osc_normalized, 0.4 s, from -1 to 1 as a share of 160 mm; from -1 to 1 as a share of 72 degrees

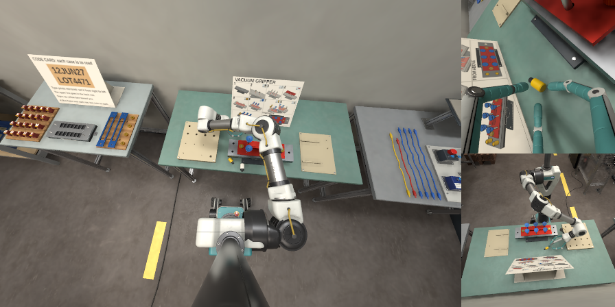R 625 -68 49, 7 -73 -68, -21 66 -72, 38, tips 0 -26 199, 22 13 200, -22 12 200. Base. Camera 104 -2 955, 36 1 -93, 1 -100 0

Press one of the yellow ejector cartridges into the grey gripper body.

[0.004, -0.049, -0.043, 0.001, 0.001, 0.007, 0.56, 0.000, 0.000, 0.000, 0.000, 0.000, 0.000, 0.000, 0.000, 0.000, 0.000, 0.000, 0.000]
